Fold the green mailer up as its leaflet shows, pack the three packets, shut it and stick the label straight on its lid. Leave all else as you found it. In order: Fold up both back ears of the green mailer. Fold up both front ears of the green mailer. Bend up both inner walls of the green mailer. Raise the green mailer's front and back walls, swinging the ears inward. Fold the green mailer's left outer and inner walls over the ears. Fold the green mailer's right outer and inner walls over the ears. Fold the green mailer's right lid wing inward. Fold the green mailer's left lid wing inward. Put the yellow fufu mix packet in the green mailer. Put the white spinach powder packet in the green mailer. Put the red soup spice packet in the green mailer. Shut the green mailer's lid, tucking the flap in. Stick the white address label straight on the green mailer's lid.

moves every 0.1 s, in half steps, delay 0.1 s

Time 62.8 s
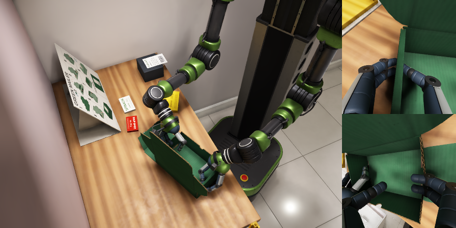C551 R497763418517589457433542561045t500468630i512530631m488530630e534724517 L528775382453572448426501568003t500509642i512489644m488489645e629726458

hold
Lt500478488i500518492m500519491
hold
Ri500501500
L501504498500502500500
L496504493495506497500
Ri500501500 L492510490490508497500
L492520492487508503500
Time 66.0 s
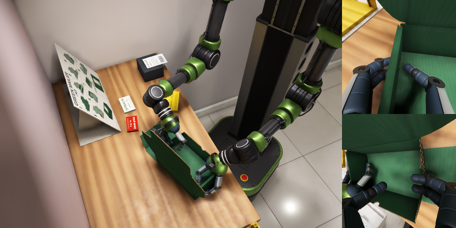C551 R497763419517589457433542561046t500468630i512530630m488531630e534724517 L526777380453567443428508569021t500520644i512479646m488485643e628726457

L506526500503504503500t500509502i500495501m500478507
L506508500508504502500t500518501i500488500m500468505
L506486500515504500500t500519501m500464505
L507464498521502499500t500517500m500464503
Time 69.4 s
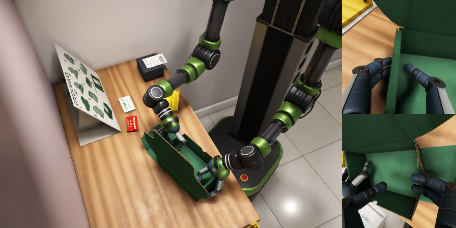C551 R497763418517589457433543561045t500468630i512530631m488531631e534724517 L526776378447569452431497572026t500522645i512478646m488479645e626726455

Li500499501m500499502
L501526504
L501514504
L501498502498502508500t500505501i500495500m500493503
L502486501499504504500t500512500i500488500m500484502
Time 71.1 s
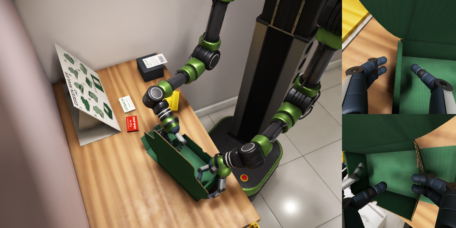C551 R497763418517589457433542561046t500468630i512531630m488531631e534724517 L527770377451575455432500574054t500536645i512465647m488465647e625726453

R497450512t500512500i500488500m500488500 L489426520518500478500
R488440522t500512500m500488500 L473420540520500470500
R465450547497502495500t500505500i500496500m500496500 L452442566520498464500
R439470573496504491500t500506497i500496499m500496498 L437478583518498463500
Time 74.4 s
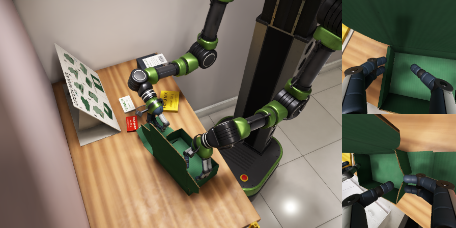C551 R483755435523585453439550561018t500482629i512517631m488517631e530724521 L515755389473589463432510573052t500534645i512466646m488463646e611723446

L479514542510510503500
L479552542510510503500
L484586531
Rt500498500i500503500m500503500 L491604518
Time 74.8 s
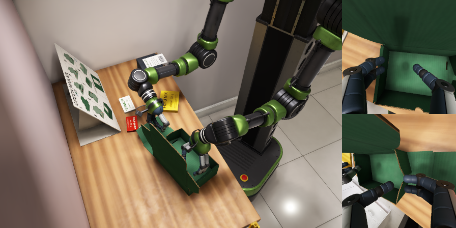C551 R483755435523585453439550561018t500482629i512517631m488517631e530724521 L513755395471590467435507576060t500539646i512462647m488462647e610723446

R496498501502500507500t500489500i500511500m500511500 L496604509
R489498501505500514500t500481506i500519506m500519506 L499592504
R479496501508500525500t500476516i500520515m500520515 L501574502
R473494501510500534500t500474514i500523513m500522513 L501554502
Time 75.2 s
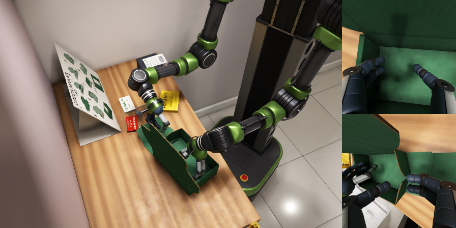C551 R482755435520586454438548562038t500472631i512526632m488527633e530724521 L511771397471590469436506577060t500539646i512462647m488462647e611723447

R467492501510500540500t500477508i500527508m500527508 L501538502
R464492503512500542500t500475502i500524503m500524503 L502524501
R464492503512500542500t500480501i500521501m500522501 L510518501500496500500
R463494500512500542500i500512501 L516518500502490501500
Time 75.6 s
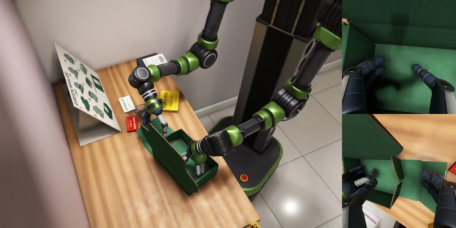C551 R478755435507590458431535564093t500444645i512554646m488554646e531724520 L511777397470590469436506577060t500539645i512462647m488462646e611723448

R463494500512500542500t500493500i500509500m500509500 L525518500502484501500
R463494500513500545500 L529518501502480499500t500501500
R463494500513500545500m500502500 L532518502502478499500m500501501
R463494500513500545500 L532518502502478499500
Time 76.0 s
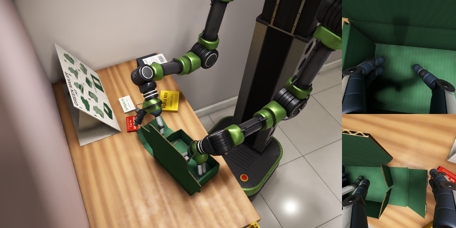C551 R470754436483592464425512565126t500426646i512573647m488574647e532724520 L512777397471590467432506573060t500539645i512462647m488462646e613724449

R467494500510500540500 L528522503502482501500
R471496501510500534500 L520528501
R481496501506500522500 L514530502t500500501
R490498499
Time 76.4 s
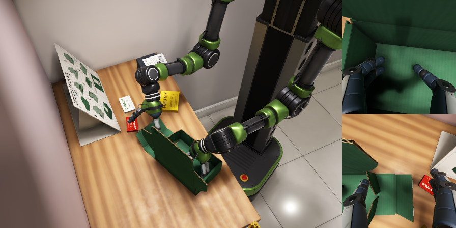C551 R464753436464588470425491565126t500425646i512574647m488574647e533725520 L515777396474590464426506567060t500540645i512462647m488462646e616725451

Lm500500502
hold
hold
R502522507499504502500 Lt500499501
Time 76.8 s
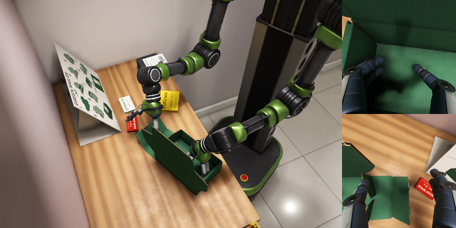C551 R463753436459587471425486565126t500425646i512574647m488574647e534725520 L515777396474589463426506567060t500540645i512462647m488462646e616725451

R504544516499508502500 Lm500499502
R508562523499512502500
R510566523499512502500
R519554515502510499500
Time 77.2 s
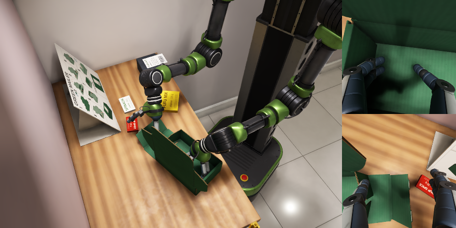C551 R463759439457586473428486568126t500425646i512574647m488574647e536725522 L515777397474589463426505567060t500540646i512462647m488462646e616725451

R528536503505506497500
R541520486506504493500
R549510472506502493500
R551504457503500497500 Lt500498500
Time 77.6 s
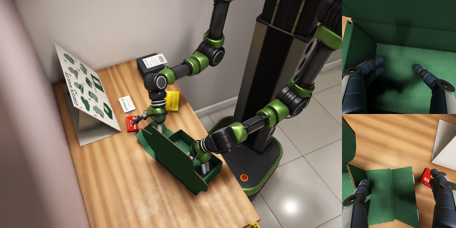C551 R468765439458587476430486570126t500425646i512574647m488574647e540726525 L515777397474589463426505567060t500540646i512462647m488462646e616725451

R545502448498500501500
R532502440492498508500 Lm500498502
R521502435486496513500t500499499
R508502440486496515500
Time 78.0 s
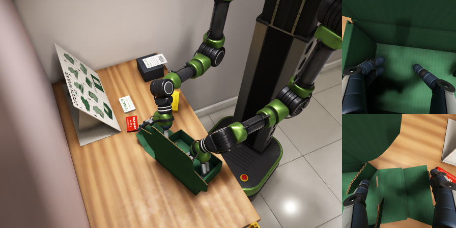C551 R474766432457587475431486570126t500426646i512574647m488574647e540726524 L515777397474589463426506567060t500540645i512462647m488462646e616725451

R499504448486496515500t500498499
R495504464
hold
R503498505503500497500
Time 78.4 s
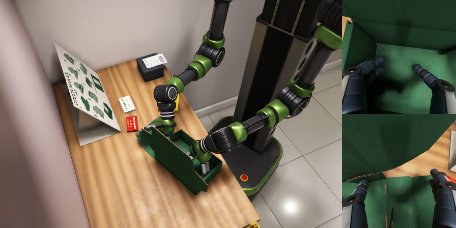C551 R474766424452582469430485570126t500425645i512574647m488574647e540726523 L515777396474589463426506566060t500540645i512462647m488462646e616725451

R506496531509502490500 L512530503505498497500
R502496556514504485500 Lt500498500
R491496572517504482500
R470498575514504487500 Lm500497503
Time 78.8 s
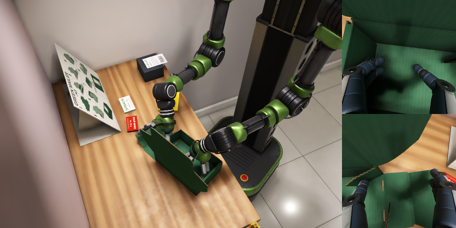C551 R474766429455585472430486570126t500424645i512574647m488574647e540726523 L515777396475590463425506566060t500540645i512462647m488462646e616725451

R452498572 Lt500497501
R448492571507502496500
R457486569508502492500
R486486560514504487500t500501501
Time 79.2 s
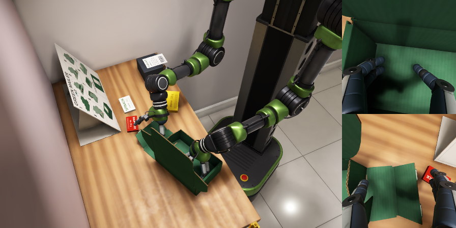C551 R468765440459588477430486570126t500424645i512574647m488574647e540726525 L515777396475590463425506566060t500539646i512462647m488462647e616725451

R514490549519504482500 Lt500498500
R544496545527506476500t500501500
R562498545530506471500
R565498542530506471500 Lm500497501
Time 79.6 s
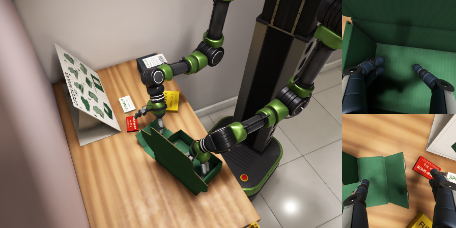C551 R469764448466593485430486570126t500425646i512574647m488574647e539726525 L515776396475590463425506566060t500539646i512462647m488462647e616725451

R559500536528506474500
R544504514517504484500
R531508492508502494500 Lt500498500
R529508468500500500500 L512530503
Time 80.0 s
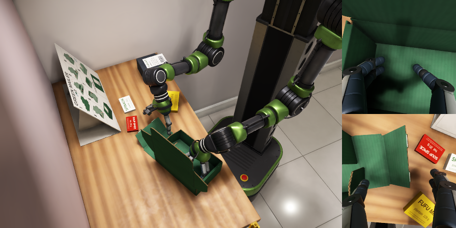C551 R479764454480598500430486570126t500425645i512574647m488574647e539726524 L515777396475590463425506566060t500539646i512462647m488462647e616725451

R535508455497498503500
R544504452498498501500
R553502456502500499500
R560502468508502492500t500499500 Lm500498502
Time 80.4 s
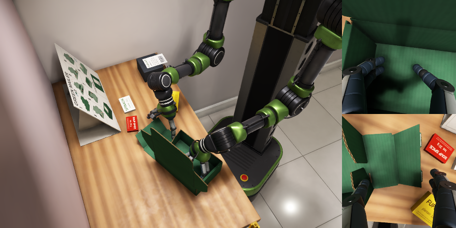C551 R484765448479598499430486570126t500426645i512574647m488574647e540726524 L515777396475590463425506566060t500539645i512462647m488461646e616725451

R563502481511502489500 Lt500499500
R560502493512502487500
R549502503511502489500
R536502505508502492500
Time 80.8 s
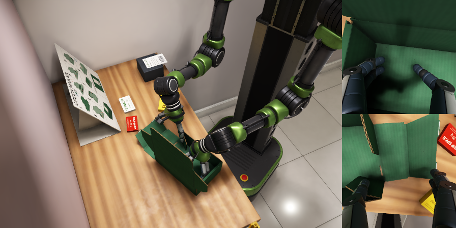C551 R493765445484599505430485570126t500425646i512574647m488574647e540726523 L515777396475590463425506566060t500539645i512462647m488462646e616725451

Rt500499500
R495500497498500501500
R469498492492498506500
R443498495486496513500
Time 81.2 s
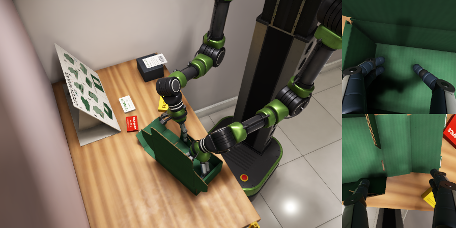C551 R496766446486599507430486570126t500425646i512574647m488574647e541726523 L515777397475590463425506566060t500539645i512462647m488461646e616725451

R428498508484496514500 Lm500499502
R424498530
R432498546494498507500
R452500541
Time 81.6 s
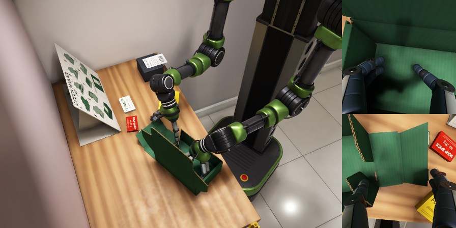C551 R485765448480598499430486570126t500424646i512574647m488574647e540726523 L515777397475590463425506566060t500539645i512462647m488462647e616725451

R474500526t500501500 Lt500500501
hold
hold
hold
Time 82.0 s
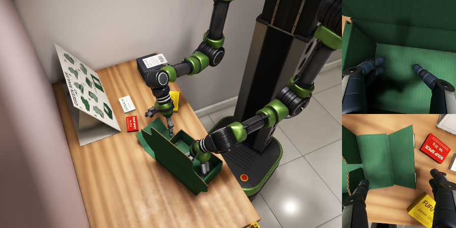C551 R481765452479598499430486570126t500425646i512574647m488574647e539726524 L515777397475590463425506566060t500539645i512462647m488462647e616725451

hold
hold
R496490499497500497500t500507500i500493500m500493500
R492478500494500492500t500512500i500488500m500488500
R485464502489500489500t500511500i500489500m500489500
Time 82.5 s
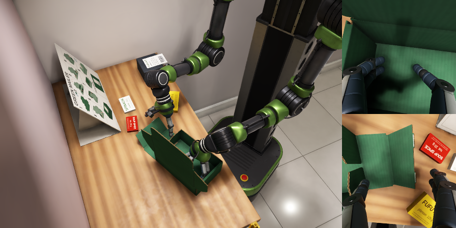C551 R481765452479598499430486570126t500427646i512572647m488572647e539726524 L515777397475590464425506566060t500539646i512462647m488462647e616725451

R479458503486500484500t500510499i500490499m500490499 Lm500499501
R477462502484500483500t500510499i500490499m500490499
R475470502484500481500t500511500i500489500m500489500
R475484502482500481500t500512500i500488500m500488500
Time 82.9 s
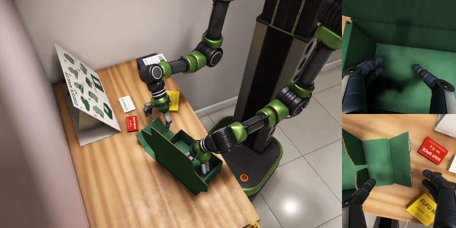C551 R478759452486599492429496571097t500442645i512556647m488556647e537725523 L515777397475590464425506566060t500539646i512462647m488462646e616725451

R475494502482500481500t500512496i500488496m500488496
R475502502482500481500t500512492i500488492m500488492
R475504502482500481500t500513485i500487485m500487485
R475508502482500481500t500512488i500488488m500488488
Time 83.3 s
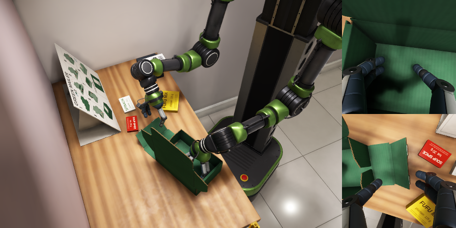C551 R474757453496598483430510570066t500457642i512541643m488541643e533725522 L515777396474590464425506566060t500539646i512462647m488462646e616725451

R475510502482500481500t500511492i500490492m500489492
R475510502482500481500t500511497i500490497m500490497
R475510502482500483500t500510499i500488499m500488499 Lt500501500
R477510502482500483500t500503499i500498500m500498500 Lm500500502
